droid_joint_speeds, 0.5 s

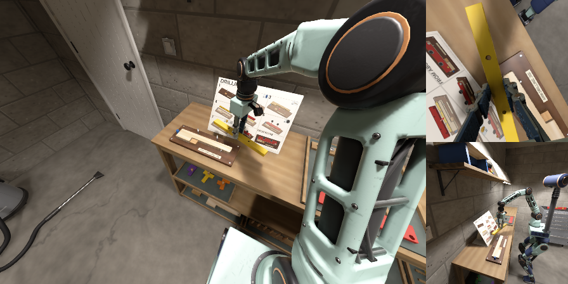R joints -23 26 13 92 -7 63 147, 461 273 144, 0 -1 -100, -95 32 0, 29. Torso joints 323. Base. Camera -10 170 607, 59 30 -75, 45 -89 0

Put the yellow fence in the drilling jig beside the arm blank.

[-0.41, 0.53, 0.07, -0.83, -0.14, 0.32, -0.09, 0.87, 0.000, 0.000, 0.000, 0.000]
